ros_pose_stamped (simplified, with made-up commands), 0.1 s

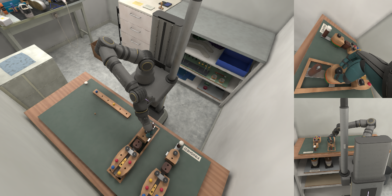R 385 261 85, 0 0 -100, 52 86 0, 27, tips 13 19 105, 17 58 105, 4 60 105. Base. Camera 630 386 773, -49 -30 -82, -59 80 7
pose: {position: {x: 0.3847, y: 0.2615, z: 0.0845}, orientation: {x: -0.268, y: -0.963, z: 0.001, w: 0.001}}
gripper: {position: 0.0268}
thumb: {thumb_x: 0.0127, thumb_y: 0.0194, thumb_z: 0.1045}
index: {index_x: 0.0174, index_y: 0.0581, index_z: 0.1054}
middle: {middle_x: 0.0035, middle_y: 0.0595, middle_z: 0.1051}
base: {forward: 0.0000, left: 0.0000, turn_left: 0.000}

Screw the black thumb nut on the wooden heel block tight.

pose: {position: {x: 0.3849, y: 0.2609, z: 0.0811}, orientation: {x: -0.128, y: -0.992, z: 0.001, w: 0.000}}
gripper: {position: 0.0267}
thumb: {thumb_x: 0.0128, thumb_y: 0.0200, thumb_z: 0.1046}
index: {index_x: 0.0173, index_y: 0.0579, index_z: 0.1052}
middle: {middle_x: 0.0037, middle_y: 0.0591, middle_z: 0.1052}
base: {forward: -0.0001, left: 0.0001, turn_left: 0.000}
